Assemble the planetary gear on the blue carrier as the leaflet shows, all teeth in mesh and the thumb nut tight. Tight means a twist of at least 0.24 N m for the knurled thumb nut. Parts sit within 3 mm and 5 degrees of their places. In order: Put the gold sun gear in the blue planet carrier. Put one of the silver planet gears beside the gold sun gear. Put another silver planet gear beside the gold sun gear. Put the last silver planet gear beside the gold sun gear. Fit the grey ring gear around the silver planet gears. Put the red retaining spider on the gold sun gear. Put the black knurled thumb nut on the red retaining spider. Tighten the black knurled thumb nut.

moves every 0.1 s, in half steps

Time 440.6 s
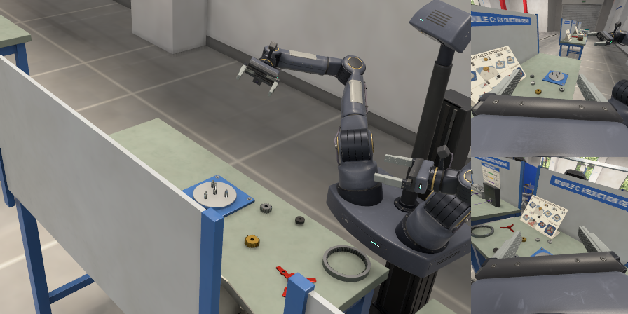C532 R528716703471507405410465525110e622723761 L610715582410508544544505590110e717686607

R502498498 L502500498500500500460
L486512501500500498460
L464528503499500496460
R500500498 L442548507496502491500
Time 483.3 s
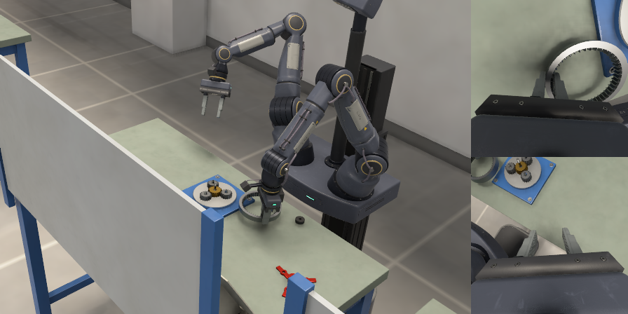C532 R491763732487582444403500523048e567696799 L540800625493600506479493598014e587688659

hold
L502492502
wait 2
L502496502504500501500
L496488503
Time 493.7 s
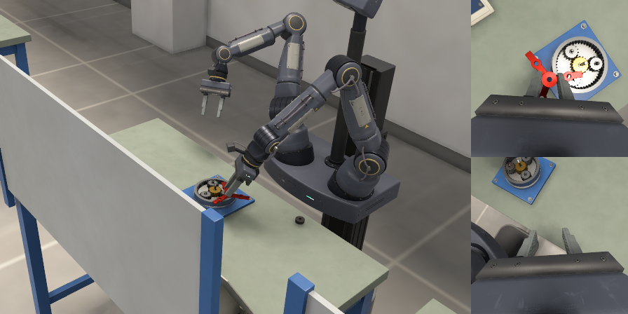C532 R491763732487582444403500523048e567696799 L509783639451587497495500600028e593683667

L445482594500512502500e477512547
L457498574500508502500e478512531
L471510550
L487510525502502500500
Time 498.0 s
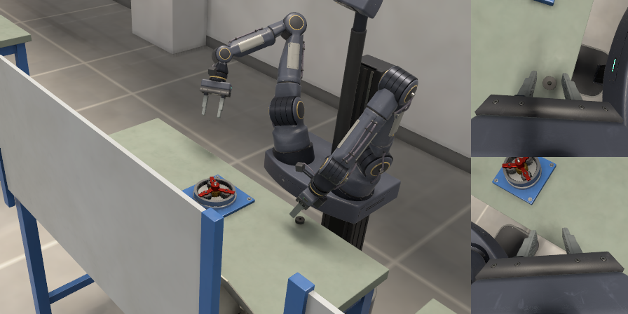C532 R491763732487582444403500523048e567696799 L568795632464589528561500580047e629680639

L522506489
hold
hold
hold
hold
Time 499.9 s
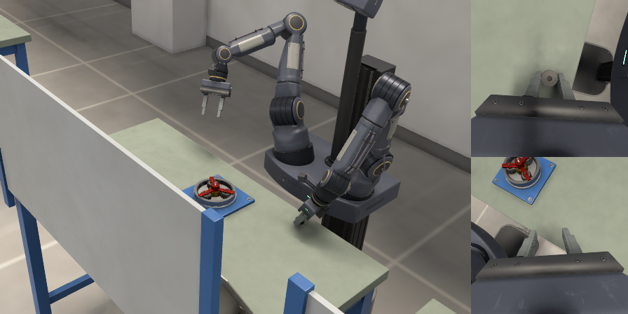C532 R491763732487582444403499523048e567696799 L569803631464589528561500579030e624683633

hold
hold
hold
L498468502
L491442504
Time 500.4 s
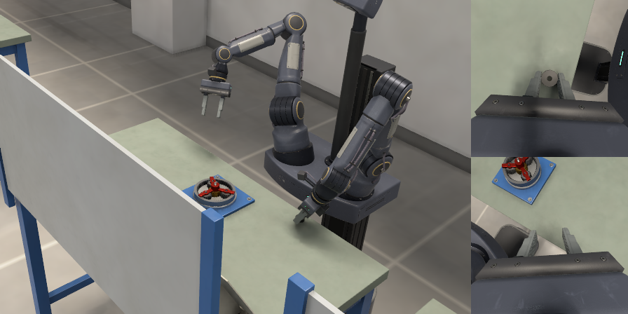C532 R491763731487582444403500523048e567696799 L569799631464589528561500579030e625682635

L458444514498498500500
L422466528498494498500
L399480534498492498500
L393484537500492498500
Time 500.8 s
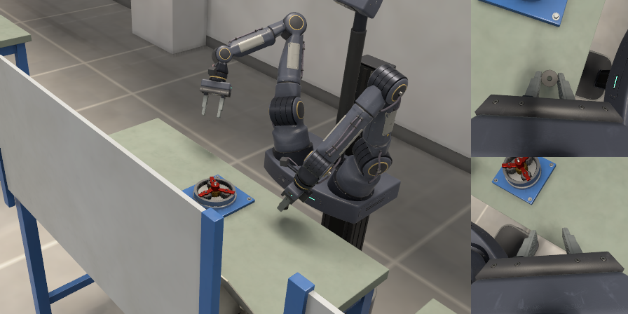C532 R491763732487582444403499523048e567696799 L553792636465590525558500581030e622680640

L395484537500490500500
L395480537500488500500
L397478536500486500500
L397476538500482502500
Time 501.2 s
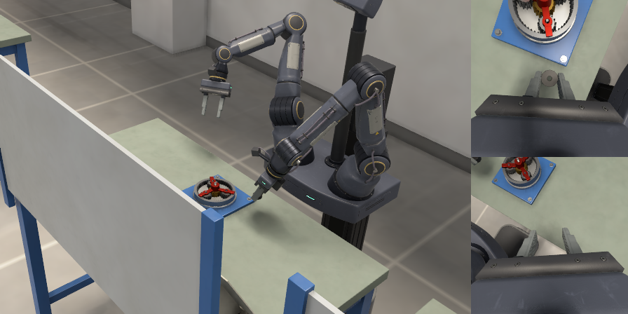C532 R491763732486582444403499523048e567696799 L531788644464591522550499586030e608681646

L396476541501480504500
L398478540501478504500
L396480541501476504500
L400484542501478504500
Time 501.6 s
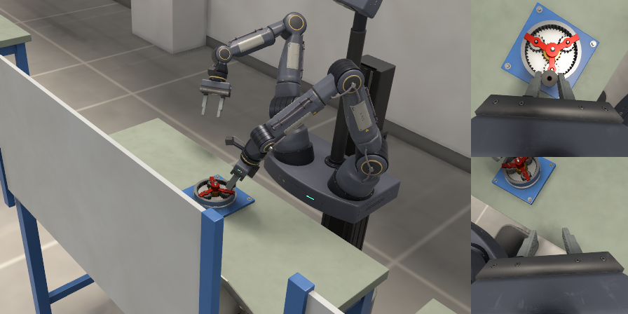C532 R491763732487582444403499523048e567696799 L511785652460590517538499593030e595683657

L417488537501486504500
L438492528500492502500
L470494514500496502500
hold
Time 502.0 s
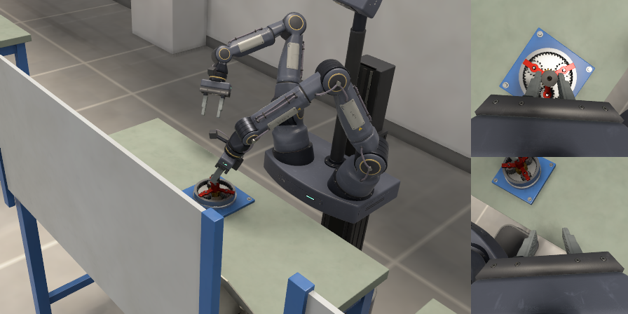C532 R491763732487582444403500523048e567696799 L497783658457589514531500595030e586687664

hold
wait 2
L502498500
L502506500
L502520500
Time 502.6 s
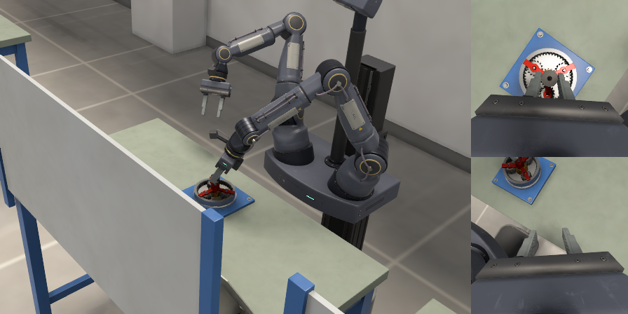C532 R491763732487582444403500523048e567696799 L497783658457589514531500595030e586687664

L504522499
L504512499
hold
hold
L502502500498500500510
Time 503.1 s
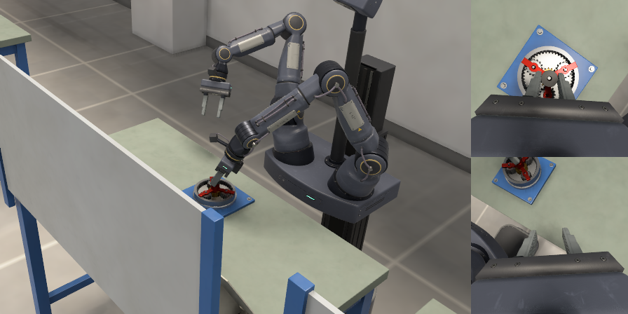C532 R491763732487582444403500523048e567696799 L498786658457589514531500595030e585688663

hold
hold
hold
L502498500499496494500
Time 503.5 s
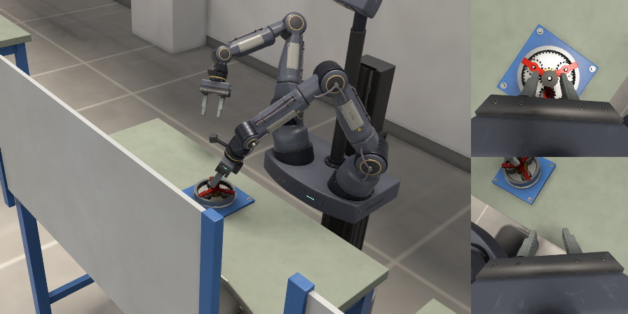C532 R491763732487582444403500523048e567696799 L498787658457589514531500595040e585688664

L502500500497488482500
L502500500493482473500
L504500499492480469500
L506500499493478467500
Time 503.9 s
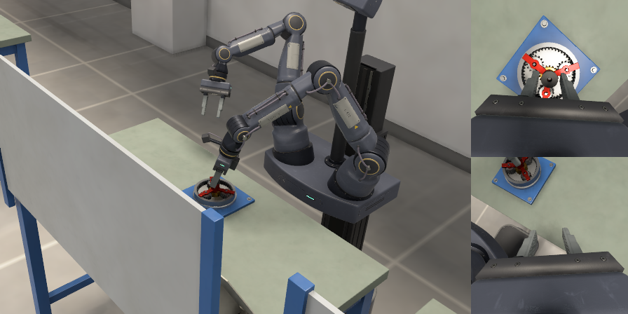C532 R491763732487582444403500523048e567696799 L498787658472596506520500598040e580692673

L506502497494478469500
L504502499496478468500
L504502499498480468500
L506500499499484474500
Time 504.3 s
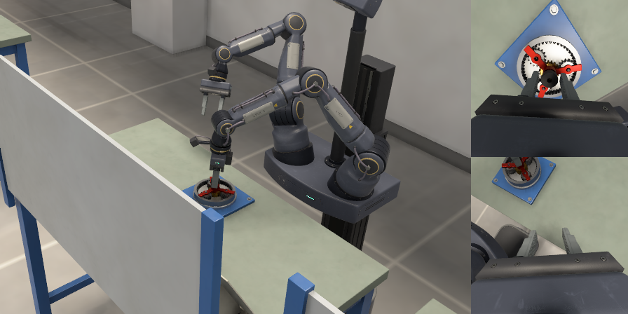C532 R491763732487582444403500523048e567696799 L498787658495600500504500600040e571700679

hold
hold
hold
L502500500
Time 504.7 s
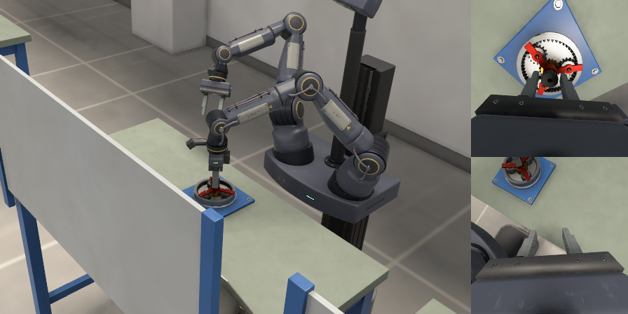C532 R491763732487582444403500523048e567696799 L498787658500600500501500600040e569702679

L502500500500500500460
hold
L502498500
hold
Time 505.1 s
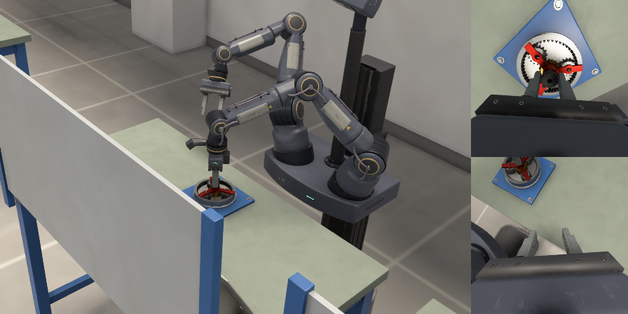C532 R491763732487582444403500523048e567696799 L498788658500600500501500600031e569702679

hold
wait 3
L502498500500502500500
L502498500500510500500
L502498500500524500500
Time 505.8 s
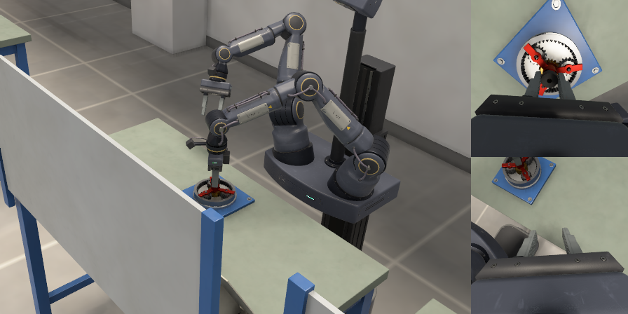C532 R491763732487582444403500523048e567696799 L498788658501600500506500600031e569702679

L502498500500558500500
L502498500500590500500
L502498500500606500500
L502498500500608500500
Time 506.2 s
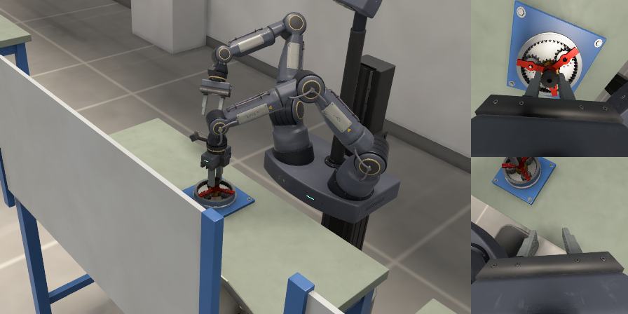C532 R491763732487582444403500523048e567696799 L498788658500600500564500577031e570701674

L502498500500608500500
L502498500502608500500
L502498500502610500500
L502498500500610500500
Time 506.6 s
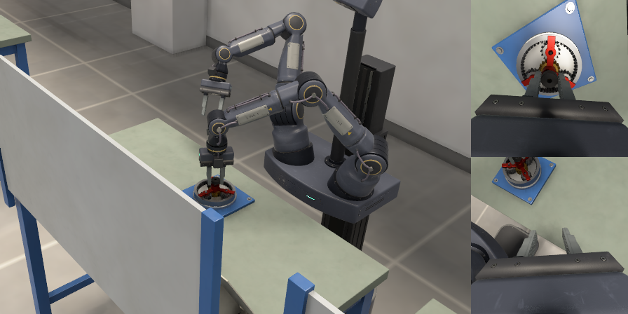C532 R491763732487582444403500523048e567696799 L498788658500600500600500509031e570700667

L502498500500608500500
L502498500502610500500
L502498498502608500500
L502498498500610500500
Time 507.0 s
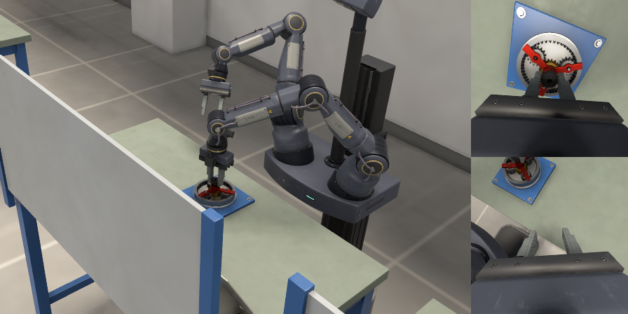C532 R491763732487582444403500523048e567696799 L498788658500600500577500436031e571699660

L500498498500610500500
L500498500500610500500
L500498500500608500500
L500498500500610500500
